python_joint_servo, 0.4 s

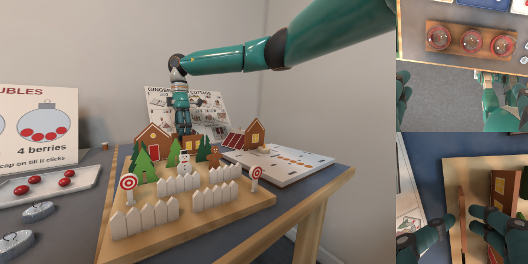R joints 109 69 -73 85 -83 91 51, 577 -262 73, -6 1 -100, -98 18 6, 17, tips 0 -17 145, 12 16 146, -12 16 146. L joints 127 104 -57 120 -55 113 -35, 355 323 296, 0 0 -100, 0 -100 0, 126, tips 0 75 145, 12 -74 147, -12 -74 147. Torso joints 350. Base. Head -34 10. Camera 168 -52 168, 81 -55 -18, -56 -83 0
right.servo_j([1.896, 1.203, -1.280, 1.480, -1.441, 1.582, 0.891])
right.gripper.move(0.017)
right.move_thumb(0.000, -0.017, 0.145)
right.move_index(0.012, 0.016, 0.146)
right.move_middle(-0.012, 0.016, 0.146)
left.servo_j([2.222, 1.808, -0.991, 2.089, -0.956, 1.978, -0.611])
left.gripper.move(0.126)
left.move_thumb(0.000, 0.075, 0.145)
left.move_index(0.012, -0.074, 0.147)
left.move_middle(-0.012, -0.074, 0.147)
torso.move(0.350)
base.move(0.000, 0.000, 0.000)
head.move(-0.598, 0.177)

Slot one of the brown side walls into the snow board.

right.servo_j([1.896, 1.203, -1.280, 1.480, -1.441, 1.582, 0.900])
right.gripper.move(0.008)
right.move_thumb(0.000, -0.013, 0.145)
right.move_index(0.012, 0.011, 0.146)
right.move_middle(-0.012, 0.011, 0.146)
head.move(-0.600, 0.179)
